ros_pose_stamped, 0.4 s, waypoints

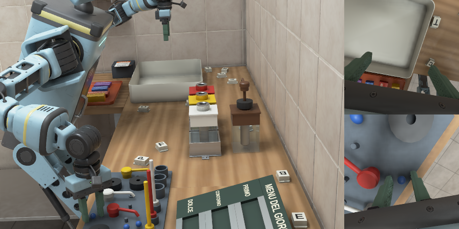R 206 -678 22, -1 0 -100, -77 -63 1, 34. L 383 404 291, 0 0 -100, -2 -100 0, 110. Base. Camera 481 -1792 684, -4 94 -33, 100 2 -6
right_pose: {position: {x: 0.2059, y: -0.6783, z: 0.0220}, orientation: {x: 0.904, y: -0.428, z: -0.002, w: 0.002}}
right_gripper: {position: 0.0344}
left_pose: {position: {x: 0.3830, y: 0.4039, z: 0.2910}, orientation: {x: 1.000, y: -0.008, z: -0.002, w: 0.001}}
left_gripper: {position: 0.1098}
base: {forward: 0.0000, left: 0.0000, turn_left: 0.000}

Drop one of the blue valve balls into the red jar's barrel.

right_pose: {position: {x: 0.2059, y: -0.6782, z: 0.0222}, orientation: {x: 0.904, y: -0.428, z: -0.002, w: 0.002}}
right_gripper: {position: 0.0004}
left_pose: {position: {x: 0.3830, y: 0.4040, z: 0.2911}, orientation: {x: 1.000, y: -0.008, z: -0.002, w: 0.001}}
base: {forward: -0.0002, left: -0.0001, turn_left: 0.000}
